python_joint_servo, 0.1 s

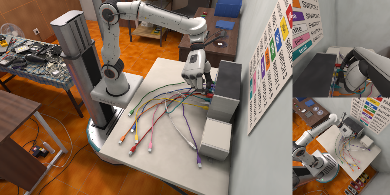R joints -7 5 100 -75 84 112, 646 -114 120, 50 -16 -85, -23 -97 4, 0, tips 24 52 155, 27 81 157, 9 64 89, -14 61 79, -31 60 72. Torso joints 309. Base. Camera 618 -735 698, -29 62 -73, 93 37 -5
arm.servo_j([-0.124, 0.079, 1.738, -1.316, 1.474, 1.948])
arm.gripper.move(0.000)
arm.move_thumb(0.024, 0.052, 0.155)
arm.move_index(0.027, 0.081, 0.157)
arm.move_middle(0.009, 0.064, 0.089)
arm.move_ring(-0.014, 0.061, 0.079)
arm.move_little(-0.031, 0.060, 0.072)
torso.move(0.309)
base.move(0.000, 0.000, 0.000)

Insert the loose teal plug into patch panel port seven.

arm.servo_j([-0.124, 0.088, 1.731, -1.317, 1.469, 1.956])
arm.move_thumb(0.027, 0.065, 0.149)
arm.move_index(0.028, 0.069, 0.150)
